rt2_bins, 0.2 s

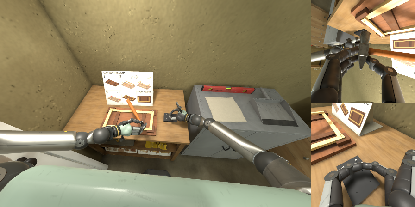R 607 -77 48, 52 71 -47, 84 -54 10, 0, tips 0 -9 129, 23 100 132, 0 5 130, -23 98 133. L 426 125 173, 57 -67 -47, 73 68 -9, 13, tips 0 13 144, 23 -18 145, 0 -18 145, -23 -31 147. Base. Head 5 52. Camera 130 7 766, 62 5 -79, 8 -100 0

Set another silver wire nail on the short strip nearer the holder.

0 119 135 136 132 126 117 255 128 128 128 128 129 127 128 128 128 128 128 128 128 128 128 128 128 128 255 128 128 128 128 128 128 128 128 128 128 128 128 128 128 128 128 128
